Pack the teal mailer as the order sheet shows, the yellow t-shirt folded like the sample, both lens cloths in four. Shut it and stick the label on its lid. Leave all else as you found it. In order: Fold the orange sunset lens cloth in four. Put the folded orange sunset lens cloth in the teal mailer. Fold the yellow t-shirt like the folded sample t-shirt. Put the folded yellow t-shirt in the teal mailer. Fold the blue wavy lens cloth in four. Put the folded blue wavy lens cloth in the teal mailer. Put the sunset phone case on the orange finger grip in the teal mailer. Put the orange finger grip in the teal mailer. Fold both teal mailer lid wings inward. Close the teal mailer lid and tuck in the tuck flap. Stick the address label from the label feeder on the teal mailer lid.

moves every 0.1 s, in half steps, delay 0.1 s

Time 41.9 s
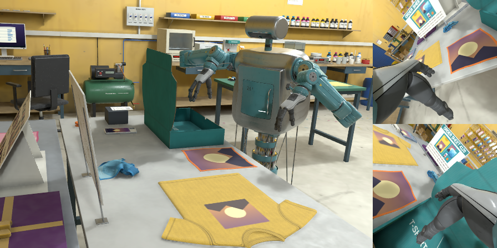C516 R519586674500600500428500431096t515488623i521606624m504606625e502550755 L604601621500600500573500569096t515512623i521394624m504394625e681593650

hold
B501503498
B503510493
B506520487
B510531480
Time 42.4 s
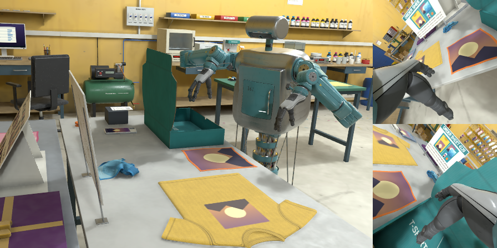C516 R518586674500600500427500432096t515488623i521606624m504606625e502550755 L604600619500600500573500568096t515512623i521394624m504394625e681593648

B513540474
B516547469
B518553464
B520558461
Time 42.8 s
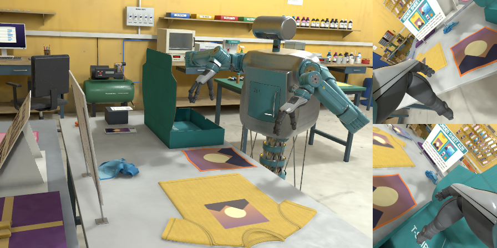C516 R519586665500600500421500438096t515488623i521606624m504606625e509550748 L600600603500600500579500561096t515512623i521394624m504394625e679593628

B521561459
B522563458
B522563458
B521561459
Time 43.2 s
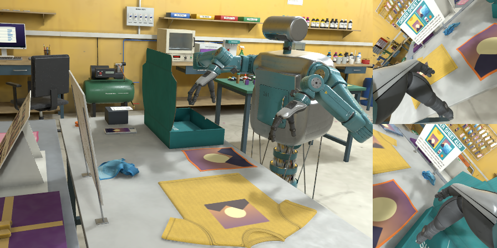C516 R519586652500600500414500449096t515488623i521606624m504606625e519550736 L591601581500600500586500551096t515512623i521394624m504394625e673593596

B520557461
B518552464
B516546468
B513539474
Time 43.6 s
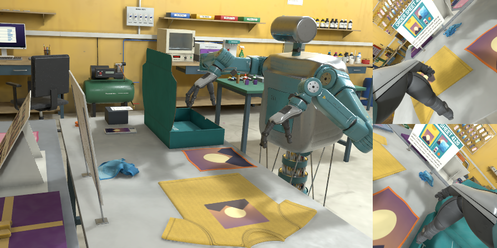C516 R517586640500600500409500459096t515488623i521606624m504606625e527550724 L580601562500600500591500541096t515512623i521394624m504394625e663593567

B510531480
B506521486
B503511492
hold
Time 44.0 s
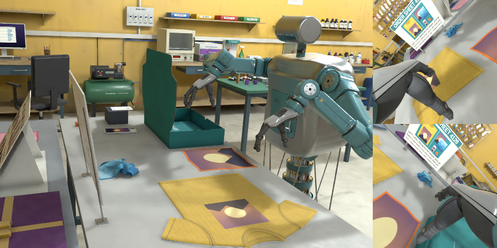C516 R516586635500600500407500464096t515488623i521606624m504606625e531550716 L574601552500600500594500535096t515512623i521394624m504394625e656593551

hold
hold
hold
hold
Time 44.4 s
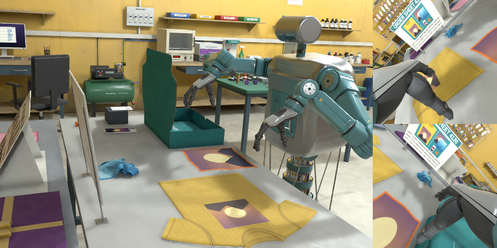C516 R516586635500600500407500464096t515488623i521606624m504606625e531550716 L574601553500600500594500535096t515512623i521394624m504394625e656593550

R504508505t500505501i500495501m500494500 L492504515t500495501i500505501m500506500
R509516508t500511501i500489501m500489500 L482508531500502500500t500489501i500511501m500511500
R512524511t500511501i500488501m500488500 L474512546t500489501i500512501m500512500
R514528514t500512500i500488500m500488500 L467516554500504500500t500487500i500512500m500512500
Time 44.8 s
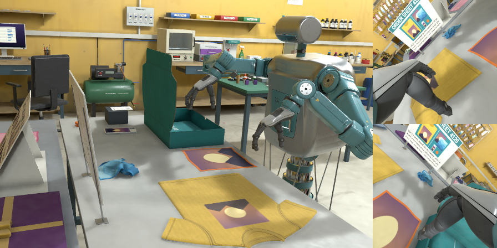C516 R517588636500600500407500464087t515496624i521597626m504598625e531551717 L572602557500600500594500535087t515504624i521403626m504402625e654593550

R517534517t500512500i500489500m500488500 L462518564t500488500i500511500m500512500
R518536519t500512500i500489500m500488500 L457518570500504500500t500488500i500511500m500512500
R521540519t500512500i500489500m500488500 L456520574500504500500t500488500i500511500m500512500
R520542520t500505500i500498500m500499500 L455522577501506502500t500495500i500502500m500501500
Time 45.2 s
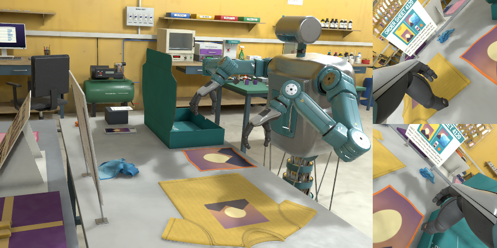C516 R521595639500600500407500464058t515510624i521583626m504583625e531555720 L564605571501600500595500532058t515490624i521417626m504417625e643597553

R522546520t501515498i500492499m500496499 L455524577501506502500t501485498i500508499m500504499
R520546520t500501500i500497500m500497500 L457526573500504500500t500499500i500503500m500503500
R518546519t500505500i500495500m500496500e501520517 L459526566500504500500t500495500i500505500m500504500
R517546517t501515497i500488498m500492499e502520514 L462528561500504500500t499504500i500499500
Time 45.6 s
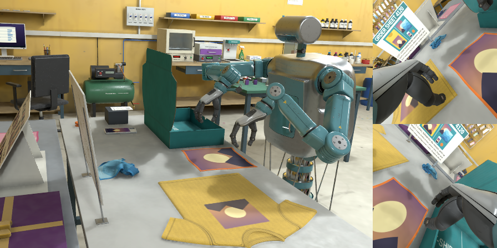C516 R525605644500600500407500465043t516519624i521576625m504578625e531561724 L555611587500600500596500529043t516481624i521424625m504422625e630602560

R514544514t500498500i500501500m500499500e502522514 L469528550501504502500t500502500i500499500m500501500
R512546514e502524514 L475530542501504502500i500499500
R509548511500498500500 L479534531500504500500
R506552510 L484540524500504500500
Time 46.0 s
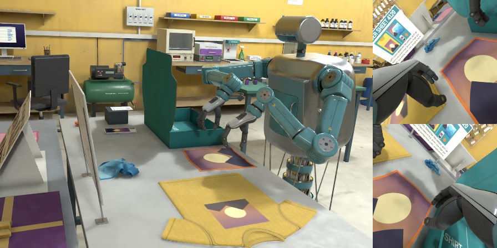C516 R528614647500600500407500464041t515519624i521575625m504576625e532565726 L549617597500600500596500526044t515483624i521423625m504423625e624606567

R505556509 L486546520
R505560509500498500500 L487552519500504500500
R505558509 L489552518
R504552507 L489548515
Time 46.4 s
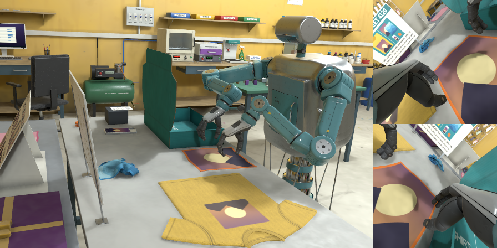C516 R529626648500600500407500463045t515517624i521577625m504577625e533572729 L546627601501600500597499524044t515483624i521423625m504423625e624609570

R502542506e504514505 L492540512501502502500
R501532504500498500500 L495530507
R501516502 L498516504
hold
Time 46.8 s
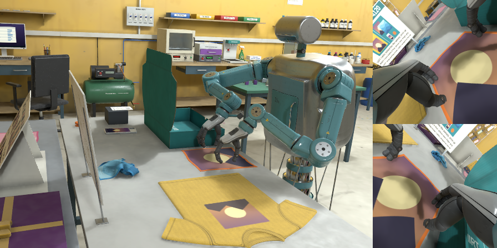C516 R530635650500600500407500462045t515517624i521577625m504577625e534576730 L545635604500600500597500523044t515483624i521423625m504423625e626612572

L500500500
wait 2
R500502500 L500502500
R500506500 L500506500
R500510500 L500510500
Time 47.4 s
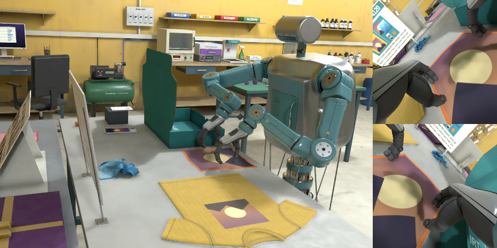C516 R530635650500600500407500462045t515517624i521577625m504577625e534576730 L544635604500600500597500523044t515483624i521423625m504423625e627612573

R500512500 L500512500
R500514500 L500514500
R500514500 L500514500
R500510500 L500510500
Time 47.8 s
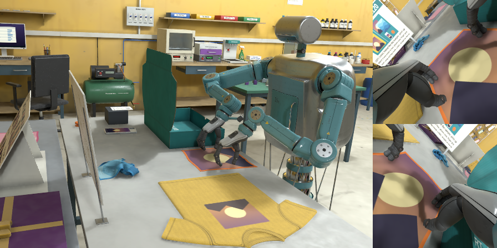C516 R530638650500600500407500462045t515517624i521577625m504577625e535578730 L544638604500600500597500523044t515483624i521423625m504423625e627613573

R500508500 L500508500
hold
hold
Rt500503500i500497500m500498500 Lt500497500i500503500m500502500
Rt500505500i500495500m500496500 Lt500495500i500505500m500505500
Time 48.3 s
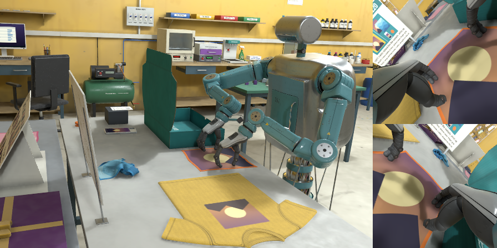C516 R530639650500600500407500462045t515517624i521577625m504576625e535579730 L544639604500600500597500523044t515483624i521424625m504423625e628613573

Ri500495500m500496500 Li500505500
Rt500504500i500495500m500496500 Lt500496500i500505500m500504500
Rt500504500i500495500m500496500 Lt500496500i500505500m500504500
Ri500495500m500496500 Li500505500m500504500
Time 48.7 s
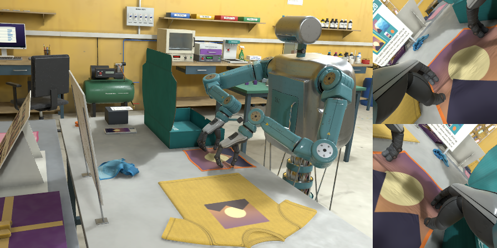C516 R530639650500600500407500462036t515521624i521571625m504572625e535579730 L544639604500600500597500523034t515478624i521429625m504429625e628613573

Rt500504500i500495500m500496500 Lt500496500i500505500m500504500
Rt500504500i500495500m500496500 Lt500496500i500505500m500504500
Rt500504500i500495500m500496500 Lt500496500i500505500m500504500
Rt500504500i500494500m500496500 Lt500496500i500506500m500504500
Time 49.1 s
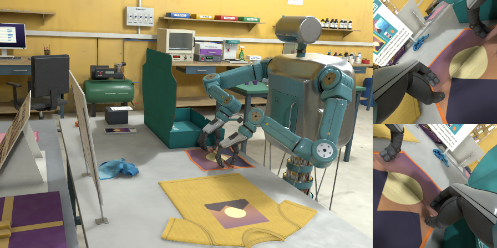C516 R530639649500600500407500462027t515524624i521565626m504566625e535579730 L544639604500600500597500523025t516474624i521435626m504434625e628613573

Rt500504500i500494500m500496500 Lt500496500i500506500m500504500
Rt500505500i500494500m500496500 Lt500496500i500506500m500504500
Rt500505500i500494500m500496500 Lt500496500i500506500m500504500
Rt500505500i500494500m500496500 Lt500496500i500506500m500504500
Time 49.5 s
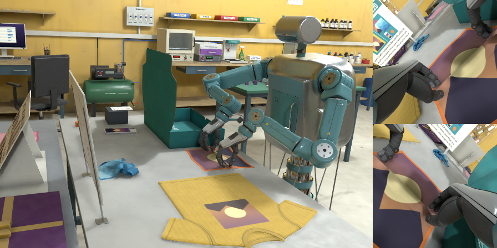C516 R530638649500600500407500462016t515529624i521559626m504562625e535579730 L544639604500600500597500523015t516470624i521442626m504439625e628613573

Rt500505500i500493499m500496500 Lt499495500i500507499m500504500
Rt500505500i500493499m500496500 Lt499495500i500507499m500504500
Rt500505500i500494499m500496500 Lt500495500i500506499m500505500
R498504501t500505500i500495499m500496500 Lt500494500i500505499m500505500
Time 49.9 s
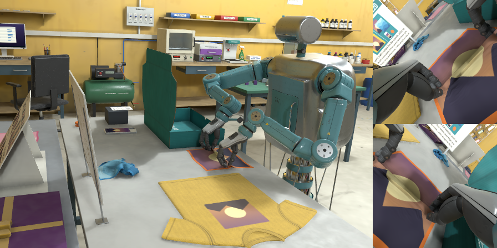C516 R530638649500600500407500462005t515534625i521551625m504557625e535579730 L544639604500600500597500523005t515466625i521448626m504444625e628613573

Rt500506500m500495500 Lt500494500i500505499m500505500
Rt500507499m500495500 Lt500493499m500505500
Rt500502499m500495500 Lt500497499m500505500
Rm500495500 L499504498t500495499m500503500
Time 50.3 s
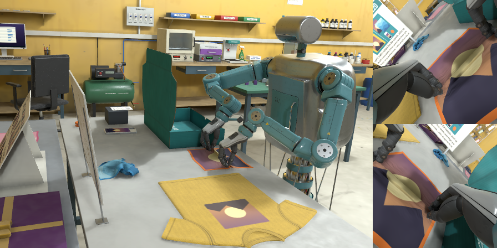C516 R530638649500600500408500462000t515536625i522550626m504552626e535578730 L545639604500600500597500523000t515464626i522451625m504449626e628613573

Rt500510497i499495498m500498498 Lt501482494i498510496m500503497
Rt502523492i498488495m500496497 Lt503470488i497517492m500507495
Rt504534485i497481490m501492494 Lt504461481i496523488m501510494
Rt504536482i497478488m501490494 Lt505465482m501509495
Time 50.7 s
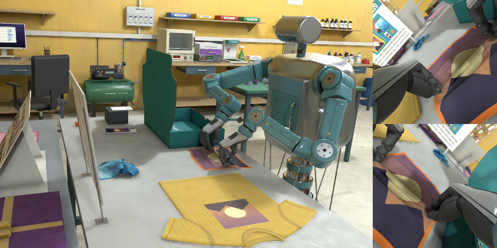C516 R530638649500600500407500462000t515537625i521550625m504550625e535578730 L544639604500600500597500523000t514459624i521454624m504451624e628613573

Rt504535483 Lt507471484
hold
hold
hold
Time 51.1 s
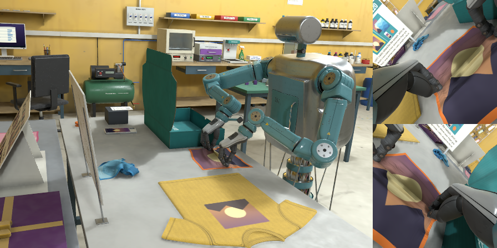C516 R530639650500600500407500462000t515539624i522550625m505550624e535578730 L544639604500600500597500523000t513454623i521456623m505451624e628613573

hold
hold
hold
hold
hold
hold
hold
hold
Lt506472485
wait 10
R499496498 L499496498
R499490498 L497488497
R497480497 L496478495
R495474497 L496472495
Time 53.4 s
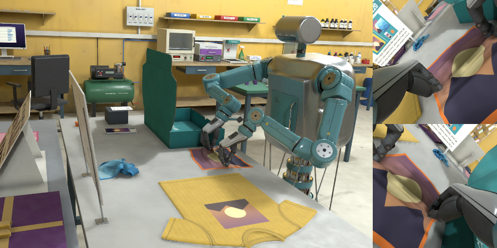C516 R530638649500600500407500462000t515539624i522550625m505550624e535578730 L544638603500600500597500523000t513454623i521456623m505451625e628613573

R495470497 L495470497
R495470497 L495470497
R495470494 L495470497
R496472495 L496474495t503493497i500501499m499502499
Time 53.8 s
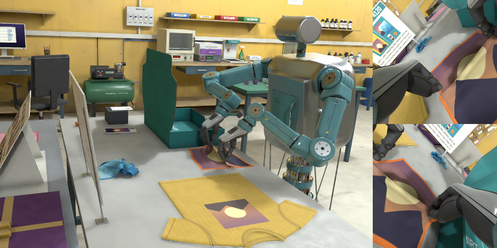C516 R529632649500600500407500462000t515539624i522550625m505550624e534575729 L543632603500600500597500523000t513454623i521456623m505451625e625611572

R497480497 L496478495t502497499i500498501m499500500
R497484497e496486498 L497484497t501501500i501497501m499499501
Re497488497 Lt501502500i501498501
Lm499499500
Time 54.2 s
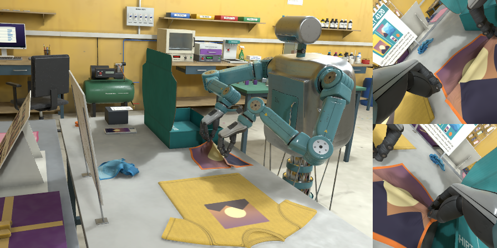C516 R528627648500600500407500462000t515539624i522550625m505550624e533573729 L543627602500600500597500523000t513455623i522452625m504449625e622610572

hold
Li500499500
hold
Lt500503500i501496501m500498501
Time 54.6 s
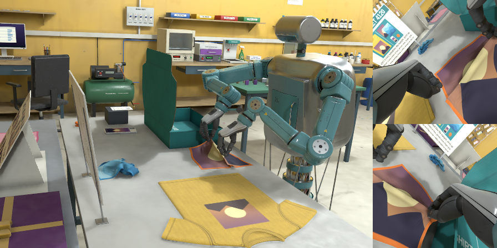C516 R528627648500600500407500462000t515539624i522550625m505550624e533572729 L542627602500600500597500523000t512456623i523452625m503448625e622610572

L501502502t500512501i502487503m500490501
Lt501522501i502476503m500483501
L503504503t501522501i501475501m501483500
L503504503t501515500i499483499m501486499
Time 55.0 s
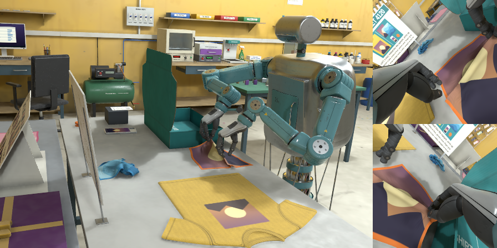C516 R528627648500600500407500462000t515539624i522550625m505550624e533572729 L543627602500600500597500523020t513471624i524438628m503436626e622610572

L503506503i498491498
L503506503t501502500i498497499
L503508503
L503508503
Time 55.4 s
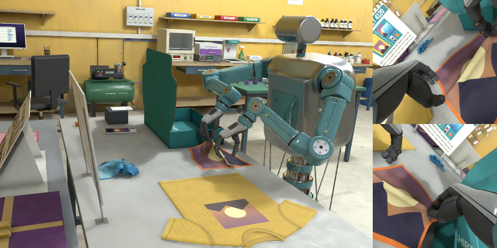C516 R528627648500600500407500462000t515539624i522550625m505550624e533572729 L543628603500600500597500523041t513482624i522425626m503425625e623610572

L503508503t501499500
L503510503t501499501i499501500m501501500
L503512503
L504514502
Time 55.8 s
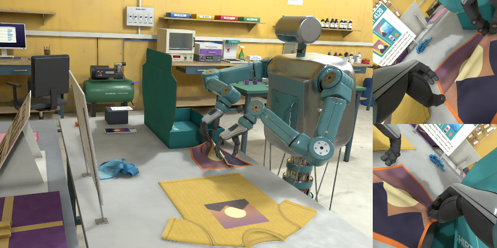C516 R528627648500600500407500462000t515539624i522550625m505550624e533572729 L544630603500600500597500523040t514481624i521426626m504426625e624611573

L501518502
L501522502
L503524503
L503522503
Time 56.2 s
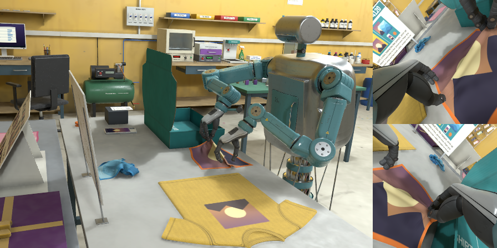C516 R528627648500600500407500462000t515539624i522550625m505550624e533572729 L544634604500600500597500523040t514481625i521426626m504426625e626612573

L501520502
L501518502
L501514502
L501508502
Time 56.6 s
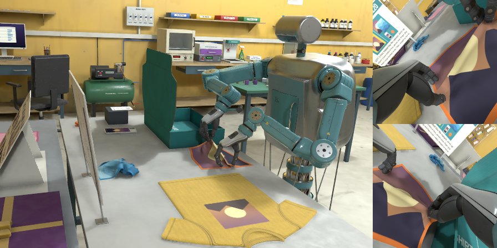C516 R528627648500600500407500462000t515539624i522550625m505550624e533572729 L545638604500600500597500523040t514481625i521426626m504426625e628613574

hold
hold
Lt501494500i500507500m500505500
L500502500
Li500508500m500505500
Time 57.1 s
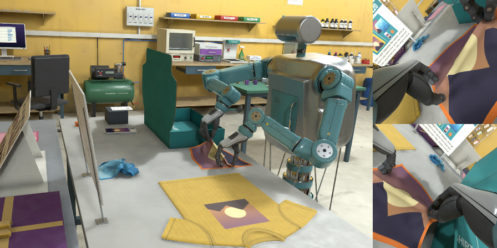C516 R528627648500600500407500462000t515539624i522550625m505550624e533572729 L545639604500600500597500523034t515478625i521429626m504429625e628614574

Lt500494499i500508499m500505500
Li500508499m500505500
Lt500495500i500507500m500505500
L500502500i500505500m500505500
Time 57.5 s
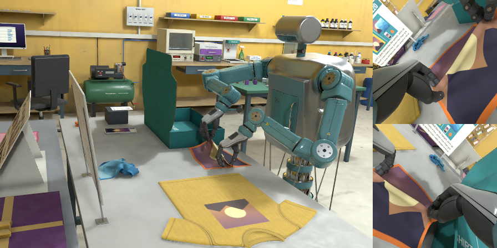C516 R528627648500600500407500462000t515539624i522550625m505550624e533572729 L545639604500600500597500523020t515472624i521439625m505435625e628614574

Lt500497500i500506500m500505500
Lt500496500i500506500m500505500
Lt500495500i500506500m500505500
Lt500495500i500507499m500505500
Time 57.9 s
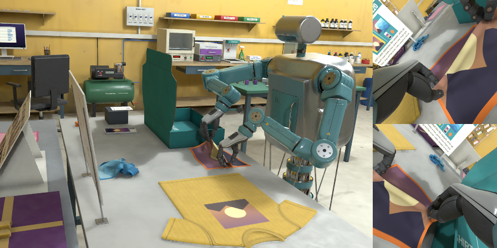C516 R528627648500600500407500462000t515539624i522550625m505550624e533572729 L545639604500600500597500523012t515469624i521444626m505441625e628614574

Lt500495500i500507499m500505500
Lt500494500i500506499m500505500
Lt500493500m500505500
Lt500497499m500506500
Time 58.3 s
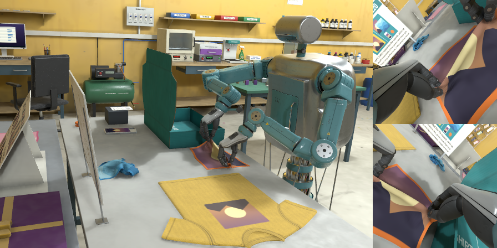C516 R528627648500600500407500462000t515539624i522550625m505550624e533572729 L545639604500600500597500523002t515465625i521450626m505447626e628614574

Li500502500m500506500
Lt500492498i500503499m500501499
Lt501487497i499505498m500501498
Lt501483496i499508497m500501498
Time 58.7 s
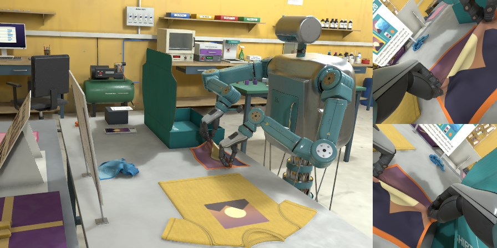C516 R528627648500600500407500462000t515539624i522550625m505550624e533572729 L545639604500600500597500523001t515466625i522450626m504450626e628614574

Lt501483495i499509496m500503498
hold
hold
hold
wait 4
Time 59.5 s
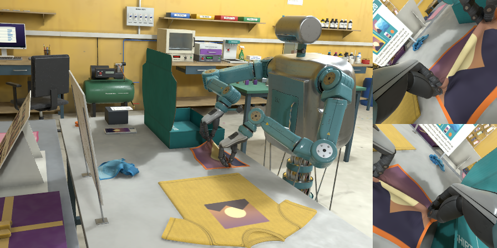C516 R528627648500600500407500462000t515539624i522550625m505550624e533572729 L545639604500600500597500523000t514463625i523450625m504449625e628614574

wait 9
R498498501 L499496498
R497496500 L497490497
R497494500500502500500 L495482497500502500500
R499492498 L493474495
R499490498 L492468494
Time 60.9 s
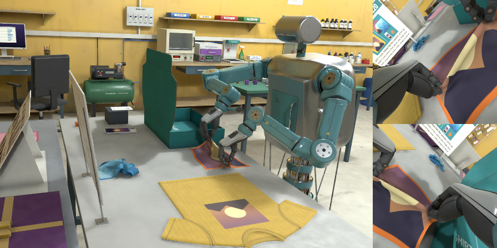C516 R527626648500600500407500463000t515539624i522550625m505550624e533572729 L544637604500600500597500522000t514463625i523450625m504449625e627613574

R496490498 L490468495
R496490498500502500500 L490466495500502500500
R496490498 L490464495
R497488500500502500500 L489464493500502500500
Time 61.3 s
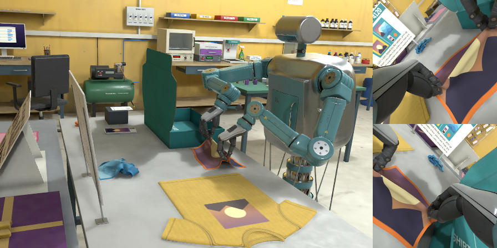C516 R527624648500600500407500463000t515539624i522550625m505550624e533571728 L542630603500600500598500522000t514462625i523450625m504449625e623611573

R494488500500502500500 L488466495500502500500
R494488500500502500500 L488468495
R495486497500504500500 L486470493500502500500
R492484496500504500500 L481470493500504500500
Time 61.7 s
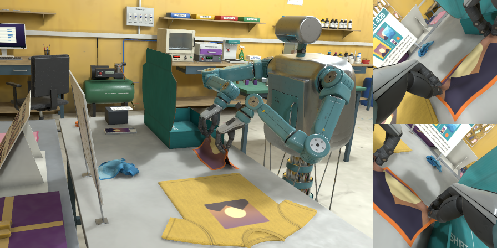C516 R526621647500600500406500465000t515539624i522550625m505550624e533570728 L540623602500600500598500520000t514462625i523450625m504449625e619608572

R488482495500506500500 L475470492500506500500
R480478496500508500500 L468472490500508500500
R475474492500508500500 L461472488500508500500
R471472491500510500500 L454470486498510501500
